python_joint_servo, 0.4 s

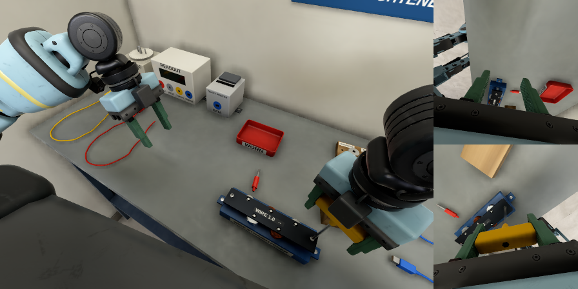R joints 151 29 -119 129 -68 65 124, 347 -113 151, -2 -1 -100, -61 -79 2, 75. L joints 83 61 -44 117 100 -99 -48, 419 270 156, -7 -34 -94, 98 -18 -1, 56. Torso joints 429. Base. Camera 174 28 484, 61 23 -76, 36 -93 0
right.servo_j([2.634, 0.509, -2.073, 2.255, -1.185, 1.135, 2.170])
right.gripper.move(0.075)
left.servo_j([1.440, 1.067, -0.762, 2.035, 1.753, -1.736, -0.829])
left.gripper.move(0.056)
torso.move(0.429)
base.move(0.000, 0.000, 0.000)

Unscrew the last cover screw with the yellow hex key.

right.servo_j([2.631, 0.503, -2.093, 2.256, -1.194, 1.110, 2.498])
right.gripper.move(0.064)
left.servo_j([1.439, 1.067, -0.763, 2.034, 1.751, -1.735, -0.830])
